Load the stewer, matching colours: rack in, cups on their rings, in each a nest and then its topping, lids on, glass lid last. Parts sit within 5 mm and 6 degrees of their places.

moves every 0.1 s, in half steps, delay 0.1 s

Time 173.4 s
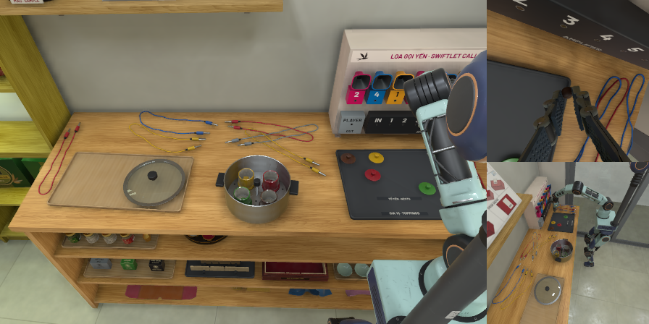C548 R668736485531593518581464547016e602624412

hold
hold
R481496493
R457492483499500502500e467484486
R430486474498500504500e453476477
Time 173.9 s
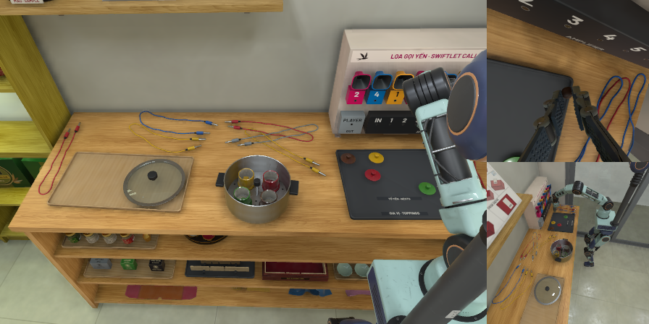C548 R665735484531593518581464547016e601624411

R411484467497500505500e446468469
R402482462496500507500e443464462
R397480460495500506500e445466459
R397482460495500506500e445470457
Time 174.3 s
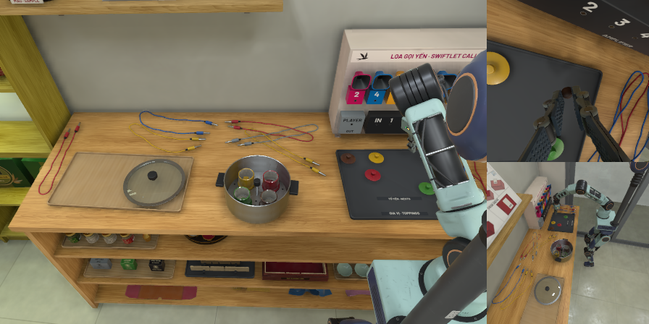C548 R646731476527595516582468547016e590617404

R394482461495500506500
R396482462495502506500
R396482462495500506500
R399482461496500509500
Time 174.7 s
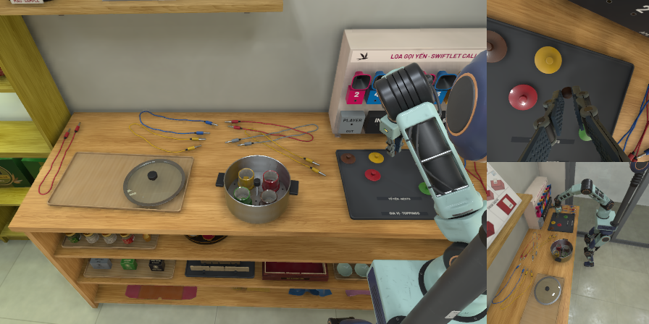C548 R624727468523596513583473548016e578610394

R397480460496500509500
R397480460495500506500e460484451
R396482462495500506500e458488450
R394482461496500507500
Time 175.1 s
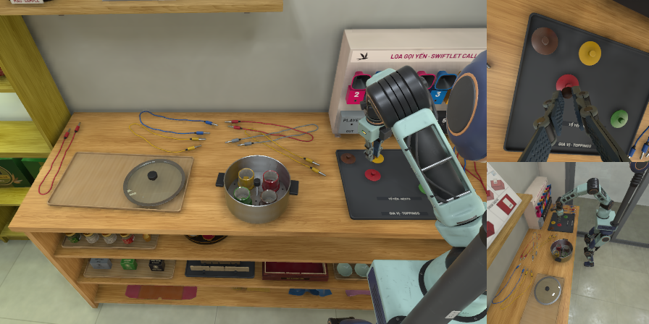C548 R602723459519598511584479549016e570605383

R399480461496500507500
R397482460495500506500
R396482462495500506500
R396484462496500507500e476496459
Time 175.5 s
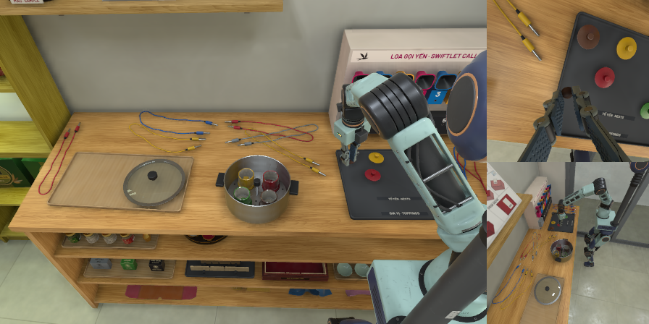C548 R579719450514599508585484550016e564601372

R396486462496500509500e477498462
R394492461494500508500
R394494461495500506500
R394498461496500507500
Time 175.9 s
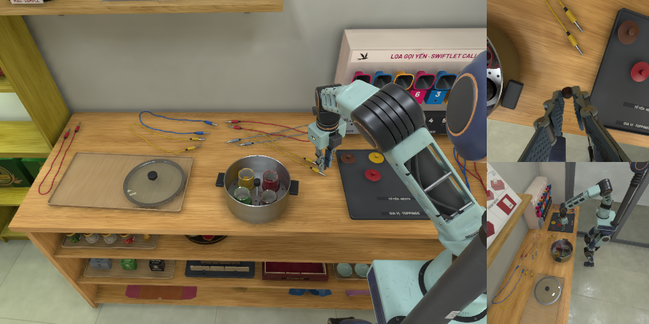C548 R557716441509599505586489550016e559601363

R395500459496500507500
R394504461496500507500e472516475
R396508462496500507500e470520479
R398512462496500507500e473520482
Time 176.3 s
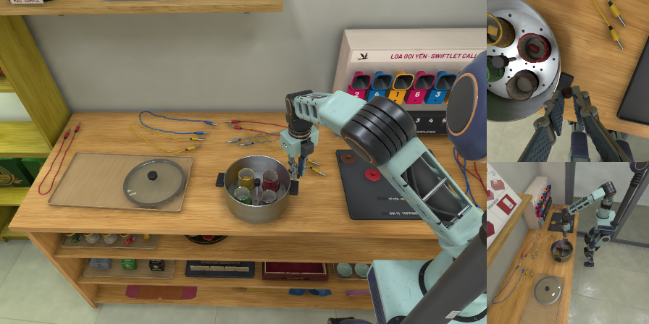C548 R534716432505600503586494550016e554603357

R408512465496500507500e478520487
R430508474497500505500
R453506481498500504500
R478502491
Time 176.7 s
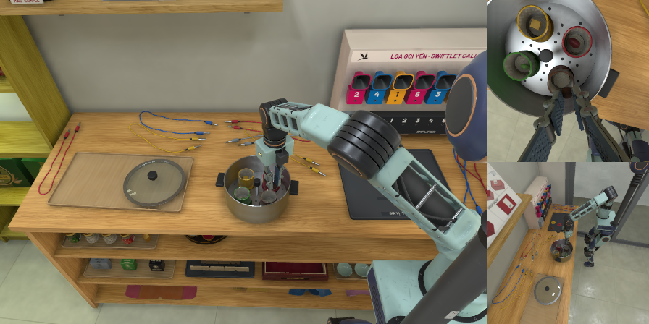C548 R516718425502600500587498550016e548607354

hold
hold
hold
hold
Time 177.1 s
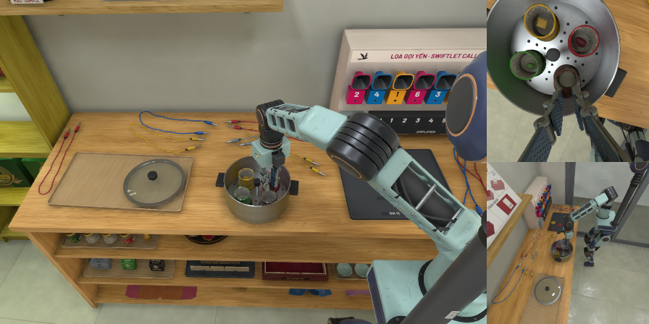C548 R515719424501600500587499550016e548608354

R499522502
R499546502
R501560503
R501560503
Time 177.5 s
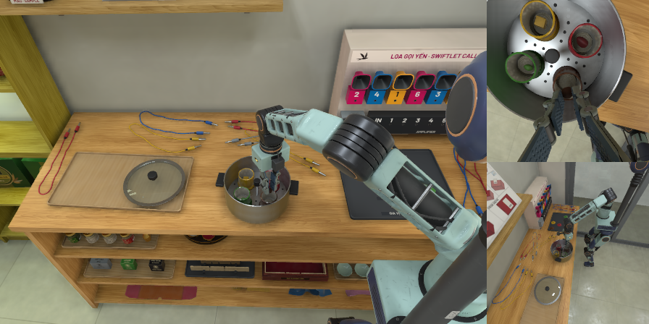C548 R514725425501600500587499550016e546610355

R499546502
R499526502e489514504
R500510500e494506499
Re498502499
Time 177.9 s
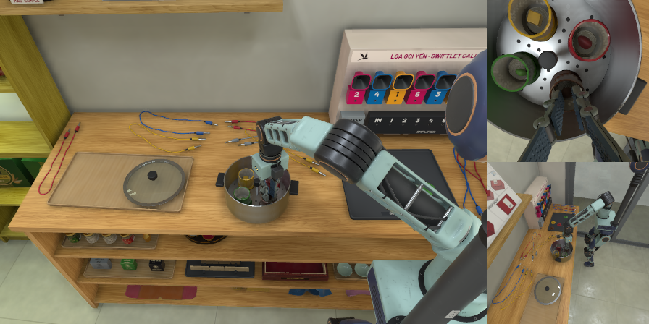C548 R514733425501600500587499550016e544615358

hold
R500500500
hold
R500506500
R500510500
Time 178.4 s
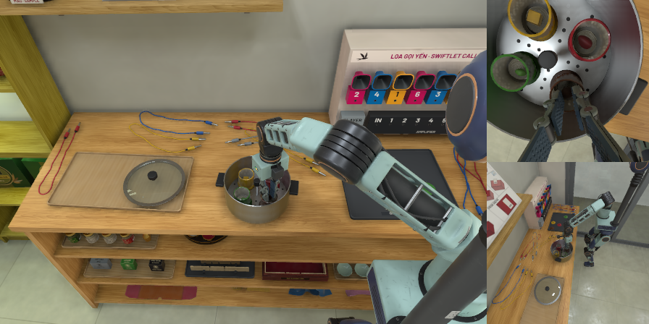C548 R514734425501600500587499550016e543615357

R500512500
R500510500
R500508500
hold
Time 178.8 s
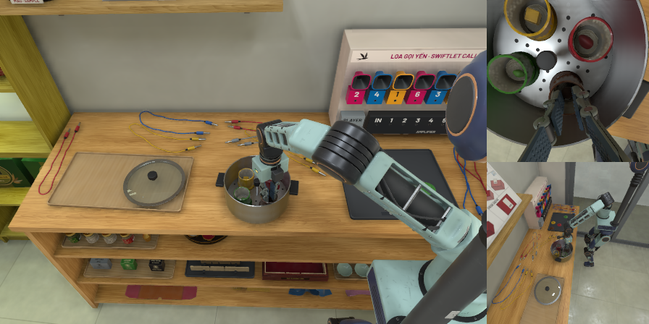C548 R515736425501600500587499550016e543616358

hold
hold
R502498501500500500503
hold
hold
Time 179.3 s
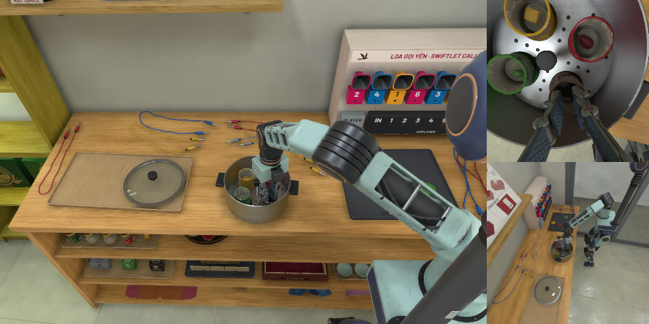C548 R515736425501600500587499550019e543616358

R500500500
hold
hold
hold
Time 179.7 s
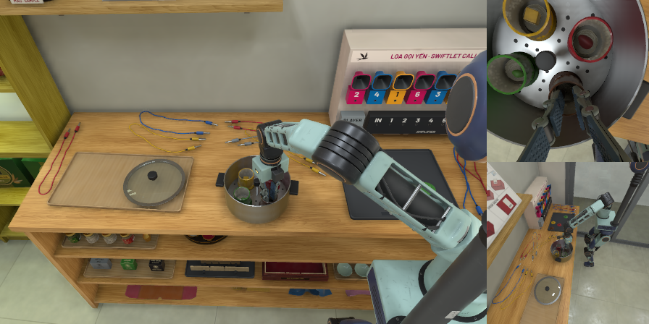C548 R515736425501600500587499550019e543616358

hold
hold
R500488500500500500494
R500474500
R500462500
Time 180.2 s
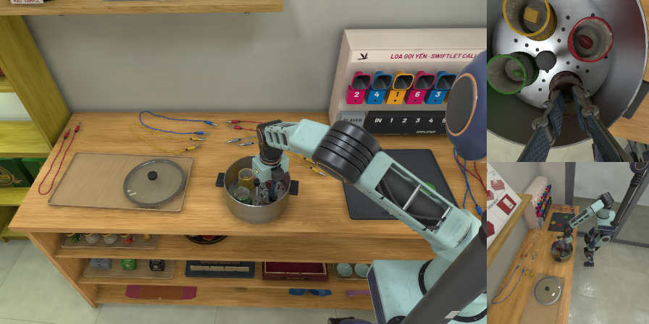C548 R515735425501600500587499550019e543616358

R499456502
R496452516
R494454530
R494466535e502506514
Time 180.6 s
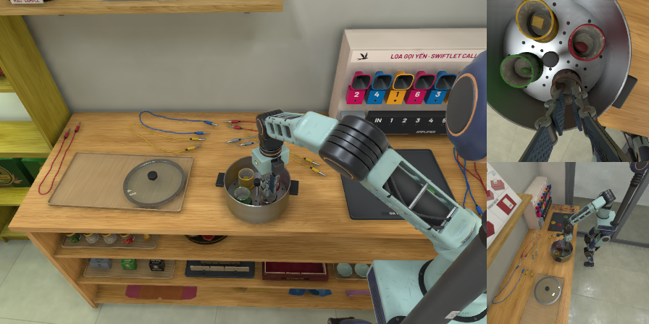C548 R514726426501600500587499550013e546612357

R496480527500500500503e496510512
R497492514
hold
hold
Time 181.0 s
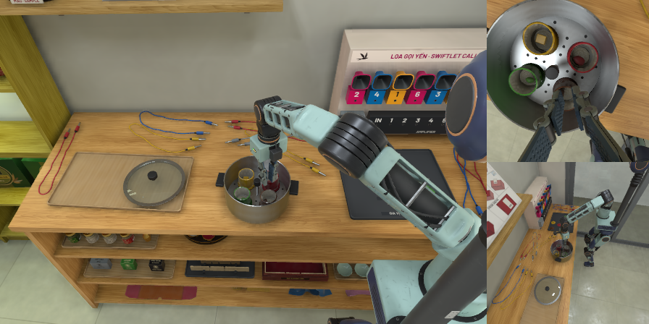C548 R513721432501600500587499550016e546613359

hold
hold
hold
hold
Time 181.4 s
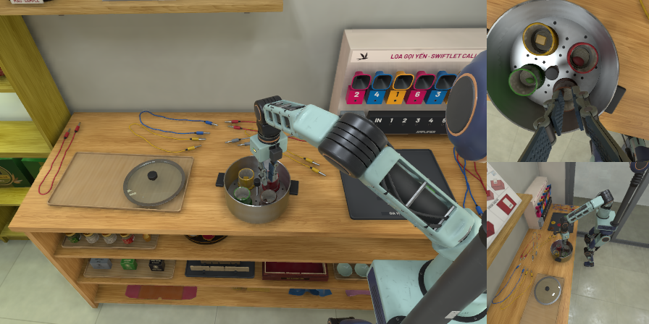C548 R513721432501600500587499550016e546613359

R500500500500500500484
hold
hold
hold
